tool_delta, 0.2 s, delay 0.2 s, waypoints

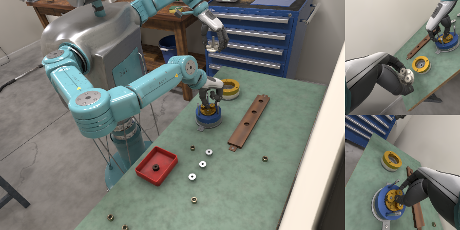R 67 541 661, 0 100 0, 90 0 43, 11, tips 16 29 124, 16 64 126, 7 45 62. L 105 438 896, 0 100 -1, -79 1 61, 48, tips 16 -14 125, 24 -77 125, 7 -77 125. Base. Camera 606, -9 65 75, 99 14 0

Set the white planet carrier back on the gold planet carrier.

R500500480499501500503t500497500i500501500m500499501 L514493501500500500486t501481497i499508499m500509498 B500500500
